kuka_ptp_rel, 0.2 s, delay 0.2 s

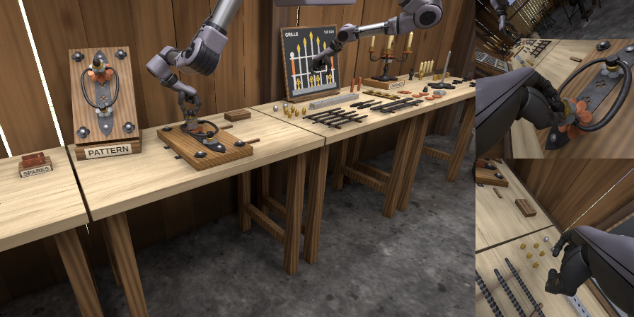R joints -54 40 140 19 -43 7, 231 -300 1033, 0 0 -100, 90 43 0, 14, tips 16 26 108, 23 66 110, 5 43 74, -11 40 66, -27 38 59. L joints -3 33 95 72 -100 -101, 319 362 945, -1 -3 -100, 29 96 -4, 20, tips 14 -28 124, 22 -64 126, 5 -62 125, -12 -43 56, -28 -40 51. Torso joints 663. Base. Camera -871 847 1323, 77 -46 -43, -53 -85 -3

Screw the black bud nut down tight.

R: PTP_REL {A1 0.11, A2 -0.15, A3 0.02, A4 0.09, A5 -0.13, A6 -0.17}
L: PTP_REL {A1 -3.94, A2 3.56, A3 2.74, A4 4.19, A5 9.16, A6 8.56}
L: GRIP(21.9)
L: SET_thumb({thumb_x -0.9, thumb_y 5.7, thumb_z 1.0})
L: SET_index({index_x 0.0, index_y -3.5, index_z 0.5})
L: SET_middle({middle_x 0.0, middle_y -2.5, middle_z 0.5})
